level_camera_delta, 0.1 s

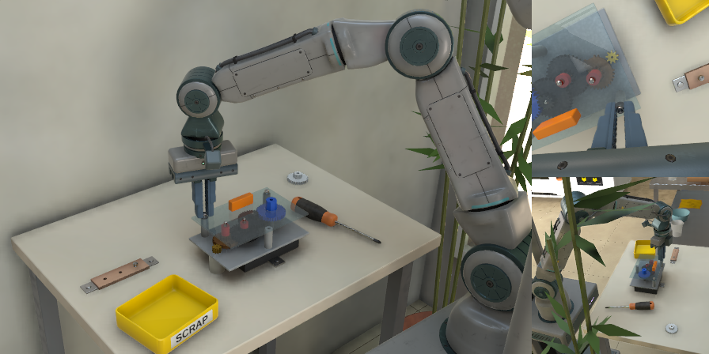R -93 671 1071, 0 100 0, -94 0 -35, 8. Camera 1617, 1 49 87, 100 -2 0

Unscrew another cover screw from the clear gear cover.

R501500500500443499492
